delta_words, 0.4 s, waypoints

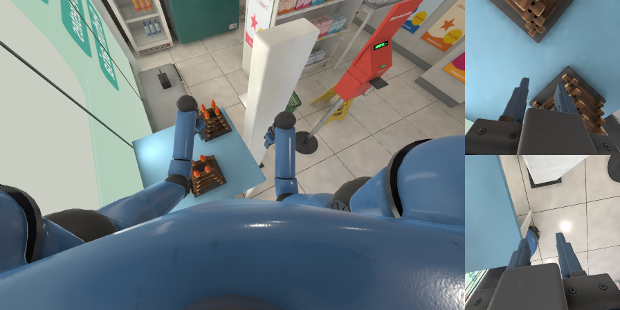R 200 707 389, 0 99 10, 90 -4 44, 42. L -177 696 434, 0 100 1, 84 0 -55, 42. Base. Camera 860, 0 91 42, 100 0 0

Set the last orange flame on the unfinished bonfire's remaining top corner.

R right 0 L left 5 down 13 near 21 tipaway 0 B500500500
